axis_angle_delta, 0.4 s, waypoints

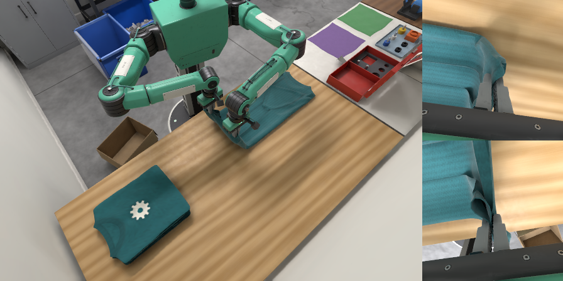R 455 -87 960, 0 -2 -100, 26 -97 2, 4. L 623 -45 961, 0 -2 -100, 25 -97 1, 5. Base. Camera 1143 -332 1900, -49 16 -86, 41 91 -7

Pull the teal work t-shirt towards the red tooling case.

right position: -1.3 4.8 4.2; rotation: -0.96 -0.27 -0.01 4.0; gripper: 0.0
left position: -1.2 4.8 4.2; rotation: -0.96 -0.29 0.01 4.0; gripper: 0.0
base: 0.0 0.0 0.0
